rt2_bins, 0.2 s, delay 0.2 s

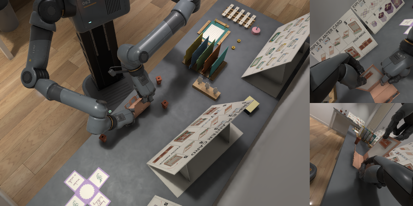R 541 -131 -3, -6 19 -98, 3 98 18, 0, tips 35 77 95, 30 110 121, 6 40 64, -13 38 60. L 543 -45 142, -8 -1 -100, -98 -16 8, 6, tips 17 -36 124, 25 -59 125, 6 -58 125, -13 -40 67. Camera 1075 -305 1195, -40 24 -88, 52 85 0

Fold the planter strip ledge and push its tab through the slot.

0 128 128 128 128 128 128 255 128 128 128 128 128 128 128 128 128 128 128 128 130 128 129 128 128 128 254 128 128 128 128 128 128 128 127 128 128 128 128
